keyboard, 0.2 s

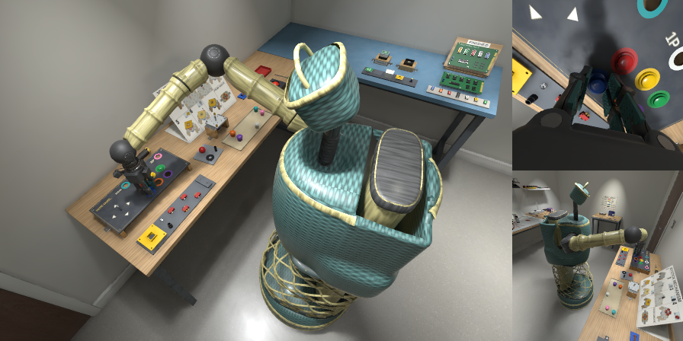R -510 896 621, 0 100 0, 4 0 100, 30. Base. Camera 980, -4 79 61, 100 5 0

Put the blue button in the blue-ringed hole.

> f5 x30
